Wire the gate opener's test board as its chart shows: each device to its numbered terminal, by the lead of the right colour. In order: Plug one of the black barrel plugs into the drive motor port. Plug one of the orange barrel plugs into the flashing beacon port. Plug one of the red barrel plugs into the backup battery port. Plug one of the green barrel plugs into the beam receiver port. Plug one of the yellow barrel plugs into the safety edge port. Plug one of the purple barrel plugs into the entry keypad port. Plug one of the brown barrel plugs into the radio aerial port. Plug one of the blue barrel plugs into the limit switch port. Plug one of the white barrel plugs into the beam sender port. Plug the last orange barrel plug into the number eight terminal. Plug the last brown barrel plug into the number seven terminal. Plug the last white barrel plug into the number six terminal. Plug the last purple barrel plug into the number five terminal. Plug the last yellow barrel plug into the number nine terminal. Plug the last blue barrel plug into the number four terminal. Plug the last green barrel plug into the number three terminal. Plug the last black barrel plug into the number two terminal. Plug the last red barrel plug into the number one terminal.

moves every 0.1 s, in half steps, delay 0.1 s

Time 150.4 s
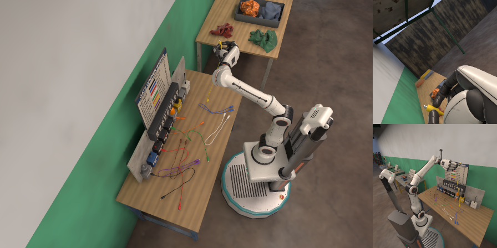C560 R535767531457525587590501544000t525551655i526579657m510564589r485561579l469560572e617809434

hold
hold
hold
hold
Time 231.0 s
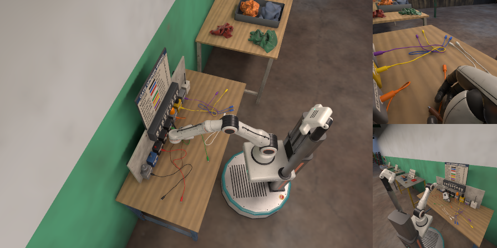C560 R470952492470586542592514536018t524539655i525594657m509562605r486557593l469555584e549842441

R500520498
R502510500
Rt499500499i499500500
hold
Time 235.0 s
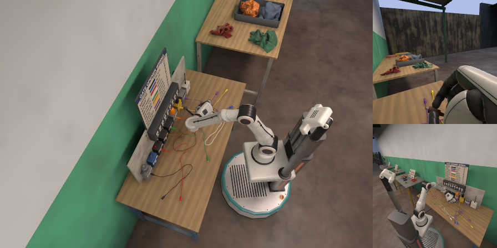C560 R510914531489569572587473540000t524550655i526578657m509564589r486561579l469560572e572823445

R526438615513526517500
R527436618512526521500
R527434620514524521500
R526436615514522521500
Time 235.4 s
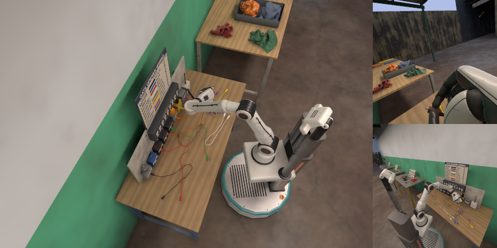C560 R516900557494562579596483521000t524550655i526578657m509564589r486561579l469560572e572824455

R525438611514522521500
R523446597513518519500
R520452584513514515500
R514464560512510511500
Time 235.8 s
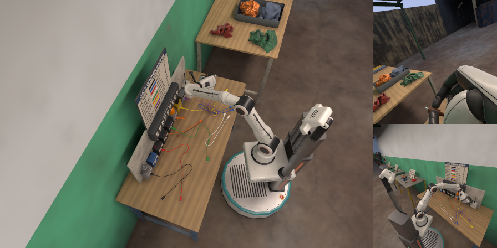C560 R521888580498554584600496505000t524550655i526578657m509564589r486561579l469560572e571829465

R509476538509506508500
R506484522505504505500
hold
Rt501511495i502490494
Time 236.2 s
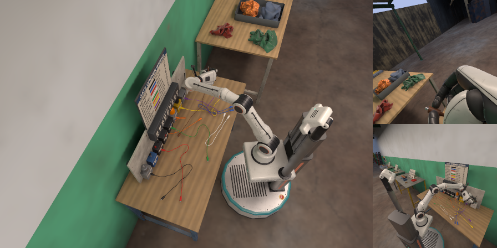C560 R523883588500551586600501500000t524550655i526578657m509564589r486561579l469560572e570832470

Rt501507497i501493496
Rt501506498i501494497
hold
Rt501506497
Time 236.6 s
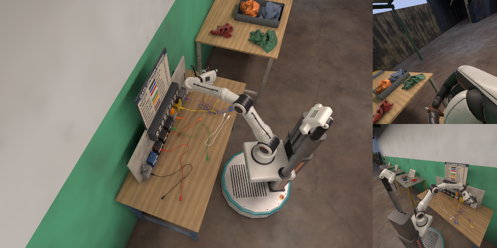C560 R523883588500550586600500500000t524550655i526578657m509564589r486561579l469560572e570832470

R503496496
hold
hold
hold
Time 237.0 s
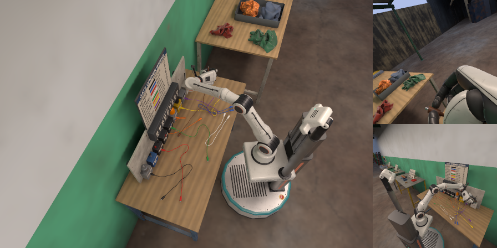C560 R523883588500550586600501500000t524550655i526578657m509564589r486561579l469560572e570832470

R507484497502500502500
R513466496503502505500
R521440496505502507500t501507497i501493496
R527418495508500510500i501494497
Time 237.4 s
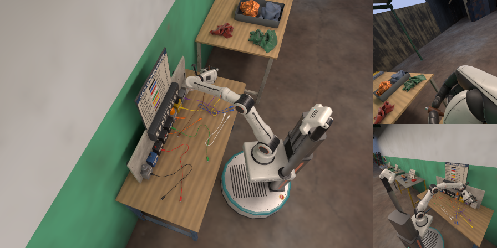C560 R524878588499549587600503499000t524550655i526578657m509564589r486561579l469560572e571830469

R532394492508498512500i501493496
R533380488506492511500i501494497
R523374476504482509500i501493496
R509380463503474505500i501494497
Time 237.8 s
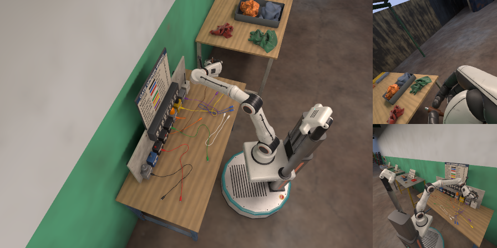C560 R530854586491544589599511504000t524550655i526578657m509564589r486561579l469560572e581822462

R492382449504466501500i501493496
R479390441505462497500i501494497
R472394435507460495500i501493496
R468394434509458498500
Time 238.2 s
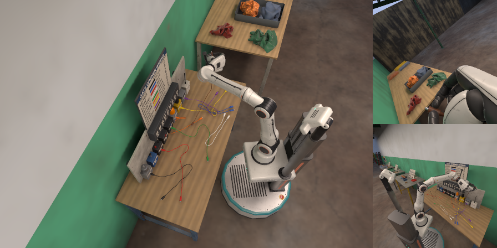C560 R526829575468541585595510531000t524550655i526578657m509564589r486561579l469560572e597813449

R469392439511458498500t501508497i502492496
R468388445515460499500t501509496i502491495
R471384464516468501500t501510495i502490494
R471378482518474504500t502512495i502489494
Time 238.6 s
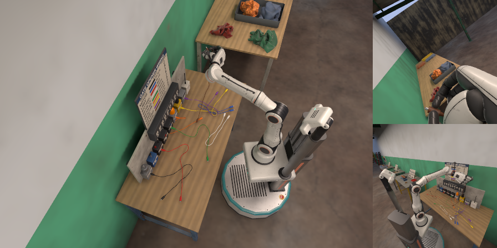C560 R517805562445535576581504558000t524550655i526578657m509564589r486561579l469560572e610810439

R473380505516484509500t502513494i502488493
R477384524518492514500
R481408555515502515500
R485438585511510515500
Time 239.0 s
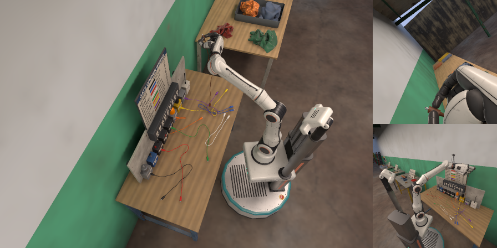C560 R511778564436522573575501566000t524550655i526578657m509564589r486561579l469560572e608810440

R490474610510514512500
R498502624509516508500
R501528625505516505500
R503548619504516503500
